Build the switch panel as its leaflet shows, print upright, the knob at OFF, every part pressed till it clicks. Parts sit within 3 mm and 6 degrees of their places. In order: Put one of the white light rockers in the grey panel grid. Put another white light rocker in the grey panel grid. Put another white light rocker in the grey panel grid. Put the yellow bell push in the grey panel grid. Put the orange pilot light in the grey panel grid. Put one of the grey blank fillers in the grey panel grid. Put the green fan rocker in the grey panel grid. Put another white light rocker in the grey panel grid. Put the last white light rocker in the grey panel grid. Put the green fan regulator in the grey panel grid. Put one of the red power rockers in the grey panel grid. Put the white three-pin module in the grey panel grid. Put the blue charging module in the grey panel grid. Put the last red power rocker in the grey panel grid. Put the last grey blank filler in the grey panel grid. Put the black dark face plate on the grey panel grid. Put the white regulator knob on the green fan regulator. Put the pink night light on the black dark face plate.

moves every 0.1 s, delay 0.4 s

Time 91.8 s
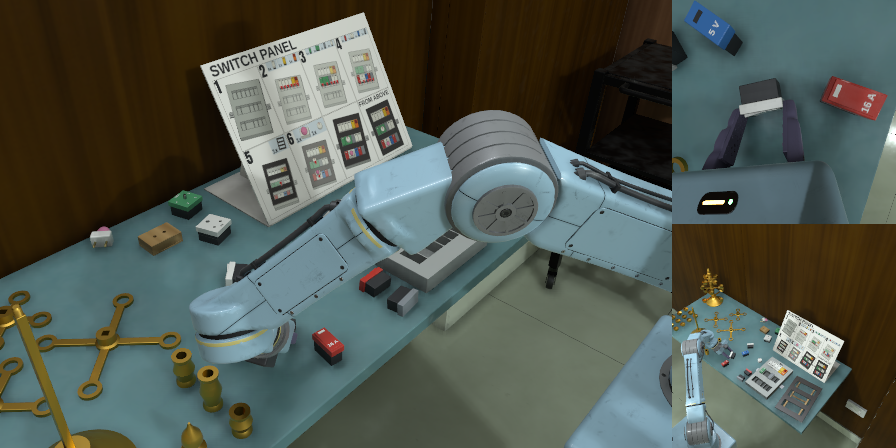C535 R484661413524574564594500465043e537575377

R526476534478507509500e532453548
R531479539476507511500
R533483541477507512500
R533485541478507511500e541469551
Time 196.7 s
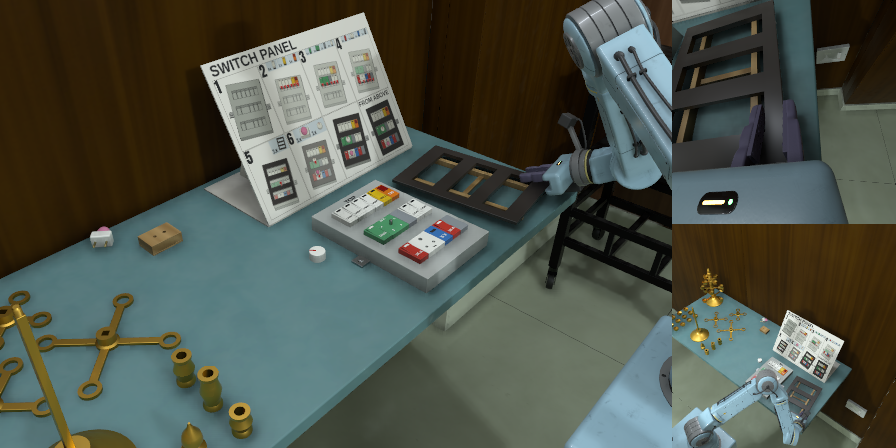C535 R595659526426540553558500581021e595572471

hold
R500495500
R500489499
R496480491499500499500
R492474482497500498500
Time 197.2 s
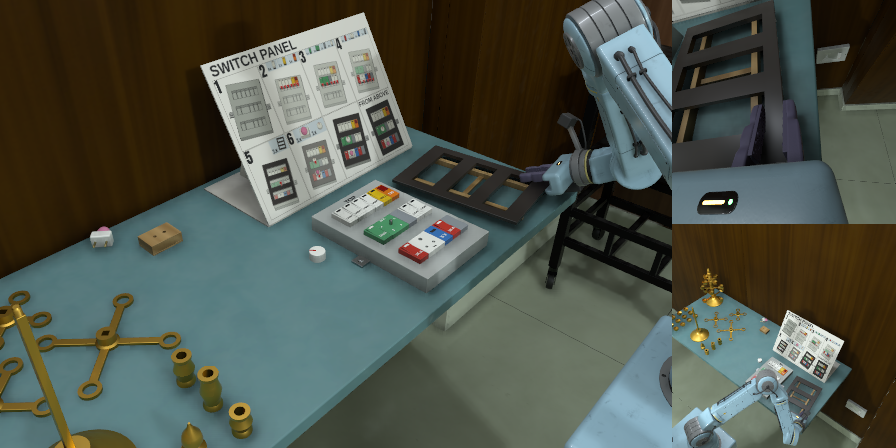C535 R595659526425540553558500581020e595572471

R487474473497500498500e485470472
R483479467497500498500
R480482463497500498500
R479483462497500498500
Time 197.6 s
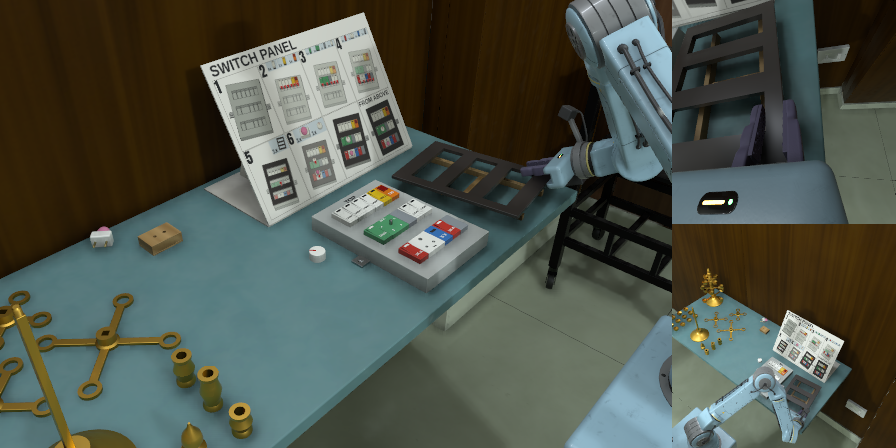C535 R594653523426543553558500581020e594568468

R477485463496500498500
R475486464496501498500
R474487464497500498500
R473488465497500498500
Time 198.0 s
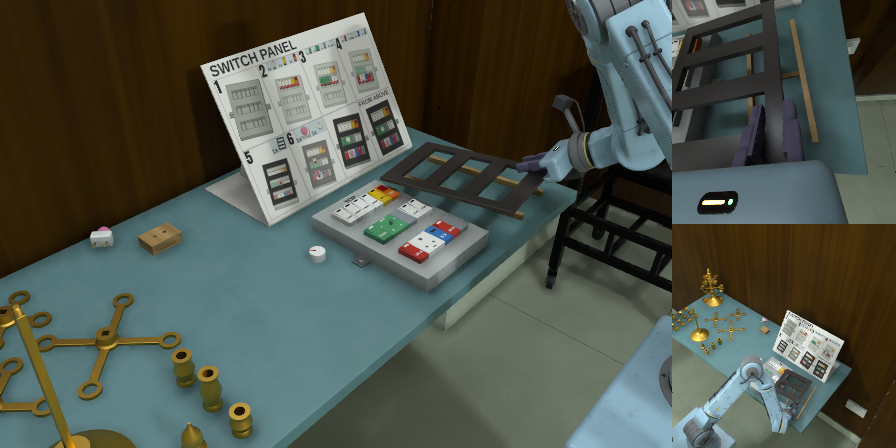C535 R587644509429548551558501581020e588555455

R471488467497500498500
R469488468497500499500
R467488470496500499500
R465489471496500498500
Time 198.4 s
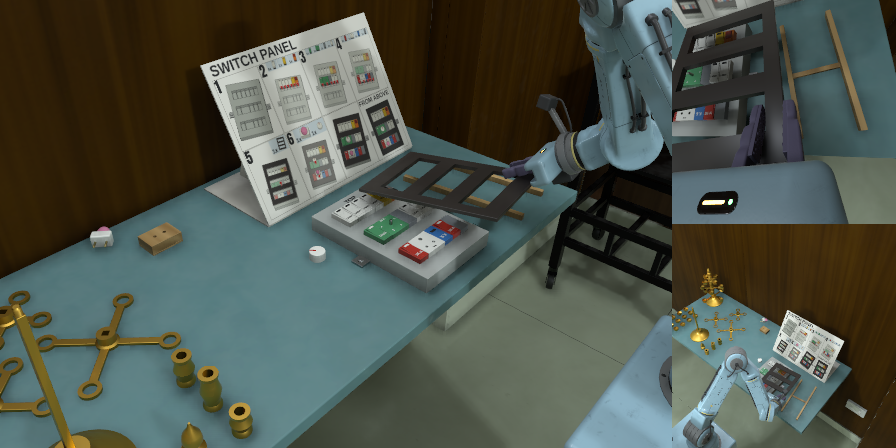C535 R576638493431553549559503581020e582544437

R463490473497500498500e498489457
R462490475497500499500
R461490478497500499500
R461490480497500499500
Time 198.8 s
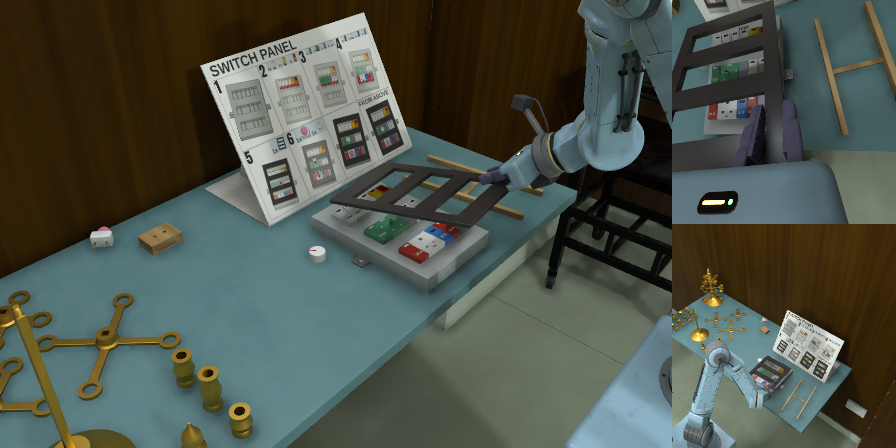C535 R562634480433558546560505580020e580536418

R459492481497499498500
R458492482497499499500
R457492484498500499500
R457493486498500499500
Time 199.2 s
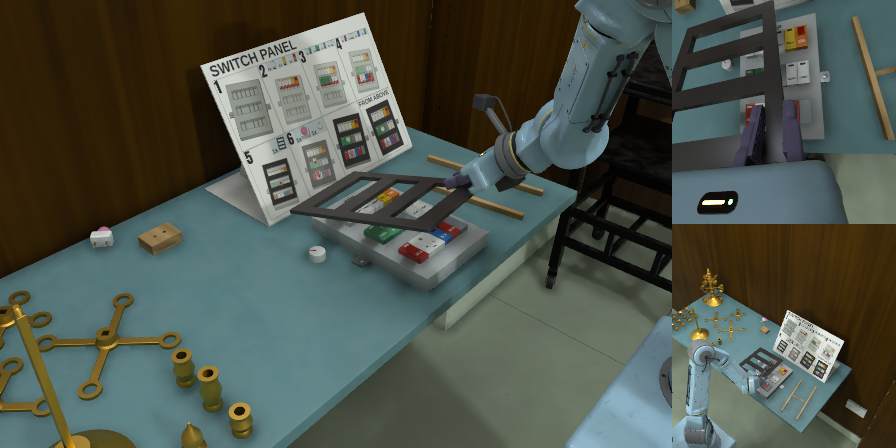C535 R546630469436563544561506579020e580532401

R456493488497500499500
R457493490497500499500
R456494491497500499500
R456495491497500499500
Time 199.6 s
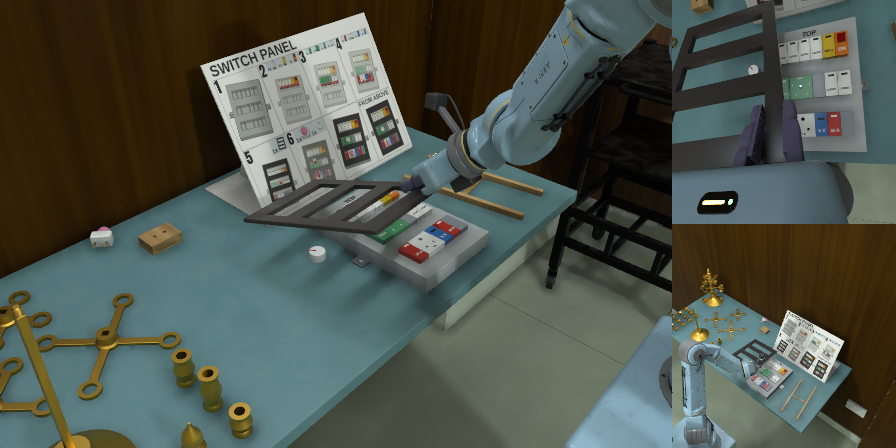C535 R528627462438566542561507579020e580531392

R461496494497500499500
R467496495
R473496497498500500500
R477497497
